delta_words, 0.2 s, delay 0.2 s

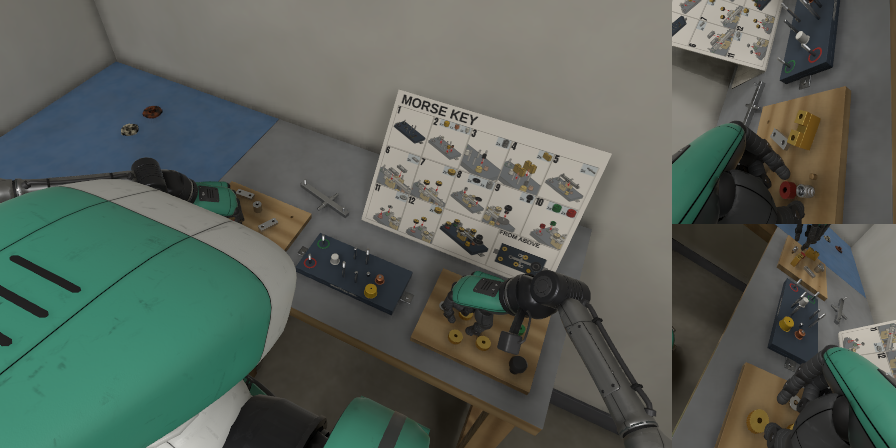R 229 772 417, 0 100 0, -77 0 64, 10, tips 16 29 124, 15 65 125, 6 43 74, -10 40 66, -21 39 59. L -232 797 663, -5 97 24, -97 0 -22, 13, tips 15 -27 124, 15 -67 126, 7 -43 74, -10 -40 66, -22 -39 59. Base. Camera 849, 0 77 64, 100 -1 0

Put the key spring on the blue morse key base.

R right 0 open 1t500500500i500500500m500500500r500500499l500500500 L down 10 open 1t500500500i500500500m499500500r500500500l500500500 B500500500
